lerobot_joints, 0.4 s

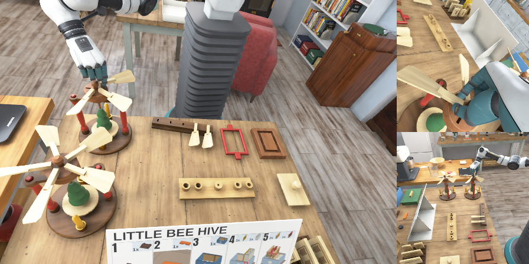R joints 60 47 41 60 -91 -56, 527 -577 261, 1 9 -100, 88 47 5, 1, tips 17 35 124, 16 56 125, 6 45 63, -10 43 56, -22 42 51. Torso joints 396. Base. Camera 1149 -485 714, -61 28 -74, 24 96 17
{"j1.pos": 60.3, "j2.pos": 47.1, "j3.pos": 41.2, "j4.pos": 59.7, "j5.pos": -90.6, "j6.pos": -56.4, "grip.pos": 1, "thumb_x.pos": 16.6, "thumb_y.pos": 34.7, "thumb_z.pos": 124.3, "index_x.pos": 16.0, "index_y.pos": 55.9, "index_z.pos": 125.3, "middle_x.pos": 6.3, "middle_y.pos": 45.2, "middle_z.pos": 63.0, "ring_x.pos": -10.3, "ring_y.pos": 43.2, "ring_z.pos": 55.6, "little_x.pos": -21.9, "little_y.pos": 41.6, "little_z.pos": 50.5, "t1.pos": 395.6, "forward.pos": 0.0, "left.pos": 0.0, "turn_left.pos": 0.0}

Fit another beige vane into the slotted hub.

{"j1.pos": 57.3, "j2.pos": 47.3, "j3.pos": 43.0, "j4.pos": 61.0, "j5.pos": -88.6, "j6.pos": -55.7, "grip.pos": 0, "thumb_x.pos": 19.0, "thumb_y.pos": 51.3, "thumb_z.pos": 118.9, "index_x.pos": 18.7, "index_y.pos": 39.7, "index_z.pos": 118.6, "middle_x.pos": 6.2, "middle_y.pos": 45.3, "middle_z.pos": 63.0, "ring_x.pos": -10.6, "ring_y.pos": 42.8, "ring_z.pos": 55.8, "little_x.pos": -21.2, "little_y.pos": 41.1, "little_z.pos": 51.2, "t1.pos": 395.4, "forward.pos": 0.0, "left.pos": 0.0, "turn_left.pos": 0.0}
